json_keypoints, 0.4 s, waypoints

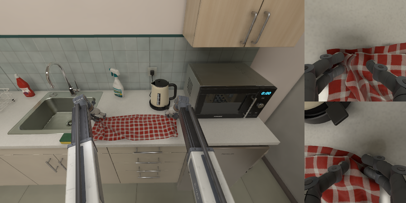R 777 -10 25, 32 22 -92, 17 -97 -17, 22, tips 0 -19 145, 12 18 147, -12 22 146. L 670 508 28, 32 -12 -94, 17 -97 18, 35, tips 0 27 146, 12 -26 147, -12 -26 147. Camera 46 15 763, 76 13 -63, 16 -99 0
{"right": {"points": [738.5, -36.0, 135.2, 774.0, 10.2, 28.2, 780.9, -30.3, 21.1], "thumb": [0.0, -18.9, 145.4], "index": [11.5, 18.1, 146.6], "middle": [-11.5, 21.6, 145.9]}, "left": {"points": [631.2, 522.5, 140.5, 674.9, 481.2, 33.0, 665.3, 534.7, 22.8], "thumb": [0.0, 26.6, 145.7], "index": [11.5, -26.0, 146.9], "middle": [-11.5, -25.5, 146.5]}}

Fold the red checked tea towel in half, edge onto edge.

{"right": {"points": [738.6, -36.1, 133.6, 774.0, 10.5, 26.8, 781.0, -30.6, 19.5], "thumb": [0.0, -18.4, 145.1], "index": [11.5, 18.0, 146.7], "middle": [-11.5, 23.3, 146.0]}, "left": {"points": [610.4, 529.8, 146.3, 640.8, 480.6, 37.5, 631.0, 534.4, 24.8], "thumb": [0.0, 26.7, 145.7], "index": [11.5, -26.3, 146.9], "middle": [-11.5, -26.3, 146.7]}}
